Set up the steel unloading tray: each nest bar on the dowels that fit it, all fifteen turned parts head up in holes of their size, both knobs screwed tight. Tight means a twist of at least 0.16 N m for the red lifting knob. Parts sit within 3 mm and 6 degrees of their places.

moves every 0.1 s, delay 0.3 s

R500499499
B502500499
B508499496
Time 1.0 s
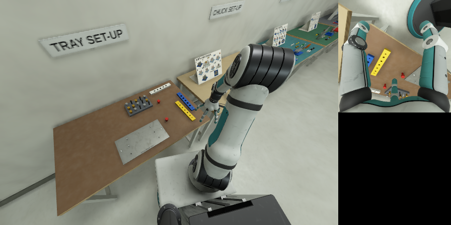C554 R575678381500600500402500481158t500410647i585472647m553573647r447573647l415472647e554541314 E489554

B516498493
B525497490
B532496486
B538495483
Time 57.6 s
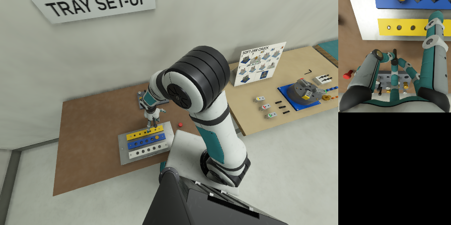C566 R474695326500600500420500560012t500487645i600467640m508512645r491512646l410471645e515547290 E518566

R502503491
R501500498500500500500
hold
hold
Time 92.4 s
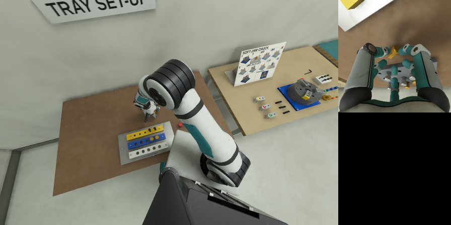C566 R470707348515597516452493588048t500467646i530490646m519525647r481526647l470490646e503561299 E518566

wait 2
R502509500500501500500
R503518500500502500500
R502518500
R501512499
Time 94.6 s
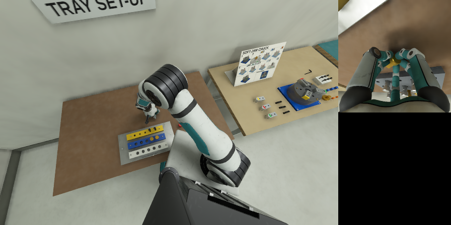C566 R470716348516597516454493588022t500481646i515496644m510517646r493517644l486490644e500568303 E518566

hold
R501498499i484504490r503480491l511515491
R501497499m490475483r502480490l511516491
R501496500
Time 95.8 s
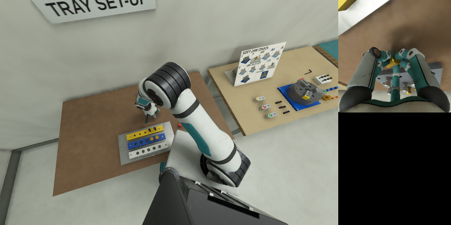C566 R470712348516597516454493588022t500481646i515495644m511516646r493517645l485490644e502565301 E518566

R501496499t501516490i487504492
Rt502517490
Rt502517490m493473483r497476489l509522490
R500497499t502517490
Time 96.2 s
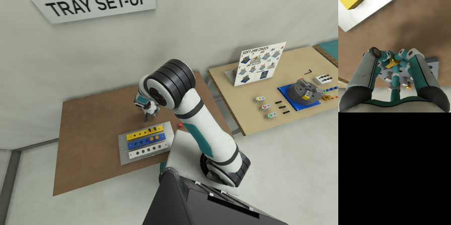C566 R470707348516597516454493588022t500481646i513495643m512516646r493517645l485490645e503561300 E518566

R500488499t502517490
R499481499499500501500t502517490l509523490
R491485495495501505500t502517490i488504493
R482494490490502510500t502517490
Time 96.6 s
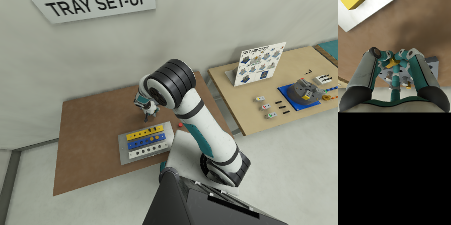C566 R470706348516597516454493588022t500481646i513495643m512515646r493517645l485490645e504561299 E518566

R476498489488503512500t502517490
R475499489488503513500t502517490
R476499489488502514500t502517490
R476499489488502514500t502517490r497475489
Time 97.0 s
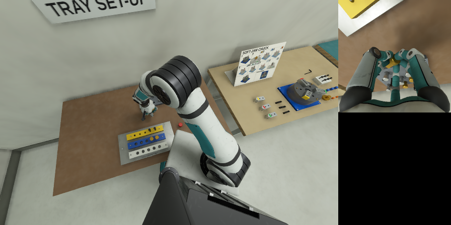C566 R463702345504600504457499590022t500481646i513495643m512515646r493517645l485491645e506559299 E518566

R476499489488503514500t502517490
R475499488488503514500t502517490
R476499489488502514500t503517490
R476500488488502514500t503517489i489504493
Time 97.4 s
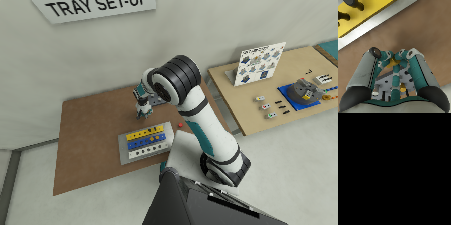C566 R453702340487598488459505591022t500481646i513495643m512515646r493517645l485491645e507560301 E518566

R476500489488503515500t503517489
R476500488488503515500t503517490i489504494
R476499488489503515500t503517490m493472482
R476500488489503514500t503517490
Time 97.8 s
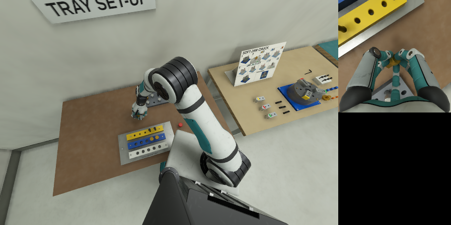C566 R442702335467590473461513591022t500481646i513495643m512515646r493517645l485491645e506564305 E518566

R476500488489502515500t503517490
R476500488489502515500t503517490
R476501488489503515500t503517490
R476501487489503515500t503517490
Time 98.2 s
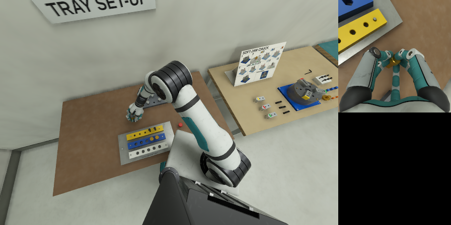C566 R430702330448576461461520590022t500481646i513495643m512515646r493517645l485491645e504571309 E518566

R476500487489503516500t503517490
R478501488490503515500t503517490
R487508492494502509500t503517490
R496513496t503517490
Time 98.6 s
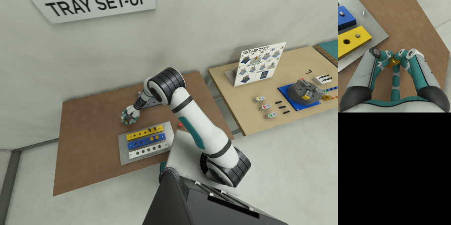C566 R417701325430553451459526587022t500481646i513495643m512515646r493517645l485491645e500583313 E518566

R500516498t503517490
R501515498t503517490i490503494
R501509498t503517490
Rt503517490
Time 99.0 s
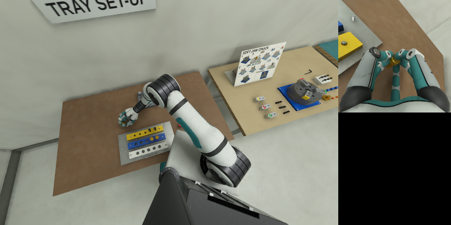C566 R414705323426544450459528587022t500481646i513495643m512515646r493517645l485491645e498590314 E518566

R501499499t503517490
Rt503517490
Rt503517490
R501501499500500501500t503517490
R500504499499500502500t503517490
R500504499t503517490i490504495
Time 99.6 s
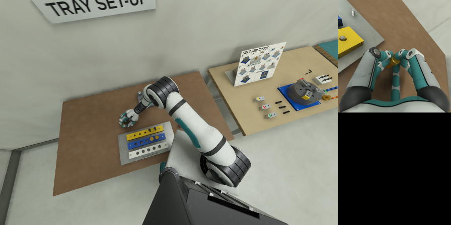C566 R414709323425544450459528587022t500481646i513495643m512515646r493517645l485491645e497594315 E518566

R501502499t503517490
R501500499t503517490
R501500499t503517490
R501500499t503517490
